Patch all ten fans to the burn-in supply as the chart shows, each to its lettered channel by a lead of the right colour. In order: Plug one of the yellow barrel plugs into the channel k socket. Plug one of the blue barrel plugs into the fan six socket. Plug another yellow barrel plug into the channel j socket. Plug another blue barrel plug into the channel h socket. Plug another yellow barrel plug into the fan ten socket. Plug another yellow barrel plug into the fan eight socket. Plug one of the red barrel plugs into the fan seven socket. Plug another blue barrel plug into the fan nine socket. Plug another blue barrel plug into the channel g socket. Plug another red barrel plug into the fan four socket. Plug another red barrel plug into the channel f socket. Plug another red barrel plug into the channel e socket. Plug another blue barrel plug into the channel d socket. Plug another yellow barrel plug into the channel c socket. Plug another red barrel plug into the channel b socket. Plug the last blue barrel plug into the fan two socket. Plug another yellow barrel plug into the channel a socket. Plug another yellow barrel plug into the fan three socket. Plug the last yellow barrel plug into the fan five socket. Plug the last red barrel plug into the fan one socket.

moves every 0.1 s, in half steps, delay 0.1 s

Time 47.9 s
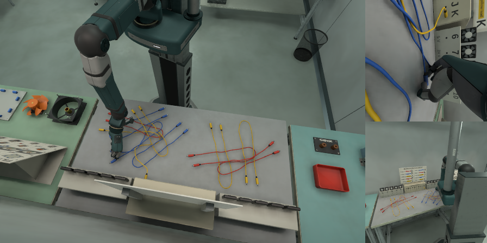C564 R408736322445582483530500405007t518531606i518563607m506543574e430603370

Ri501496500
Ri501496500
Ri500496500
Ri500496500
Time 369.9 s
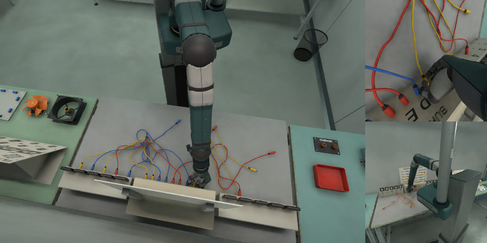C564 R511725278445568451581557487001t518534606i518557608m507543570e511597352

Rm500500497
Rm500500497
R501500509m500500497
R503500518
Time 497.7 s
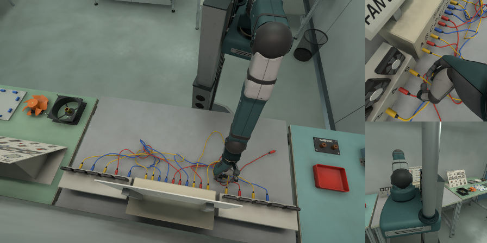C564 R552719283551572453420559504013t517527606i517567608m506543574e558588351

R578498555493432525500
R586498559491426529500
R594504564492422530500
R597508564491420533500
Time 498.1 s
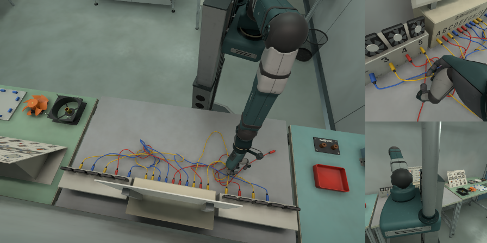C564 R571719298553582480421539452014t517526606i517567608m506543574e567582351

R598510563490418534500
R597514561487420534500
R594516561487422534500
R586518556488428531500
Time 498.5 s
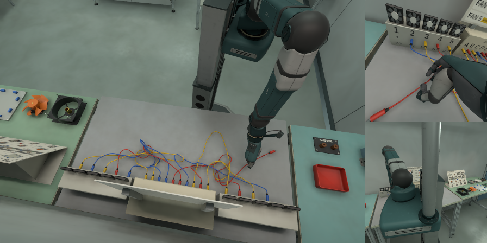C564 R587722311538592498451518414014t517526606i517567608m506543574e576581351

R577518551487438526500
R564518543491450521500
R550516533493460517500
R540512526492468513500
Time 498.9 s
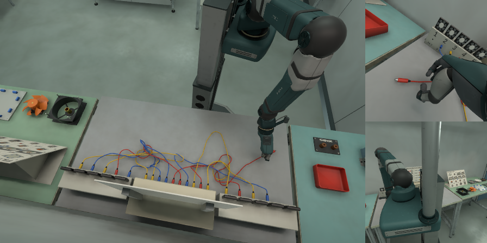C564 R602726322518598503494504400014t517526606i517567608m506543574e590586351

R531508520494476509500
R522506514496484505500
R514504510498490504500
hold
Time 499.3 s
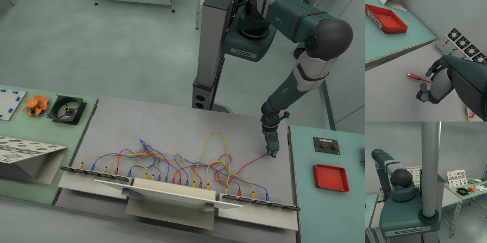C564 R606727325512599501508500400014t517526606i517567608m506543574e595587351

hold
hold
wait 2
R507508495500498500500
R515516490500496500500
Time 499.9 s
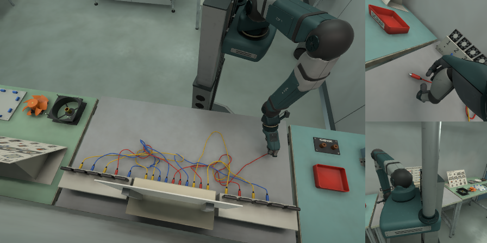C564 R607728325512599501508500400014t517526606i517567608m506543574e595588351

R520524483500496500500
R520528483498494501500
R515528490
R508526494500498500500
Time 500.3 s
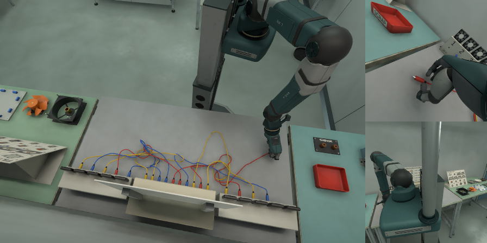C564 R611733322511599501512500401014t517526606i517567608m506543574e598594350

R505520497
R503512500t500505500i500495500
R500506500
Ri501495500
